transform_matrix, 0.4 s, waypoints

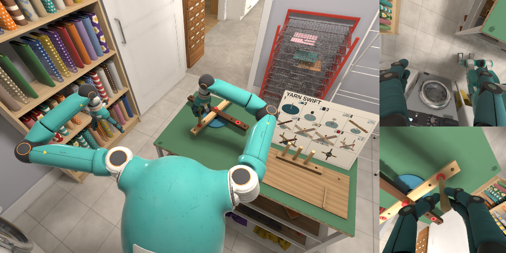R 514 -6 177, 11 16 -98, -48 87 9, 5, tips 0 -12 144, 12 10 146, -12 9 146. L 301 428 210, 0 0 -100, 0 -100 0, 126, tips 0 75 145, 12 -74 147, -12 -74 147. Base. Camera -248 -149 955, 64 17 -75, 21 -98 -5
right matrix: -0.871 -0.479 0.114 0.514 -0.460 0.874 0.159 -0.006 -0.176 0.086 -0.981 0.177; gripper: 0.005; thumb: 0.000 -0.012 0.144; index: 0.012 0.010 0.146; middle: -0.012 0.009 0.146
left matrix: 1.000 0.002 0.000 0.301 0.002 -1.000 -0.001 0.428 0.000 0.001 -1.000 0.210; gripper: 0.126; thumb: 0.000 0.075 0.145; index: 0.012 -0.074 0.147; middle: -0.012 -0.074 0.147
base: 0.000 0.000 0.000

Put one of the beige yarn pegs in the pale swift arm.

right matrix: -0.870 -0.479 0.114 0.514 -0.460 0.874 0.159 -0.005 -0.175 0.086 -0.981 0.167; gripper: 0.000; thumb: 0.000 0.008 0.134; index: 0.012 -0.009 0.137; middle: -0.012 -0.008 0.138
left matrix: 1.000 0.001 0.000 0.301 0.001 -1.000 -0.001 0.428 0.000 0.001 -1.000 0.210
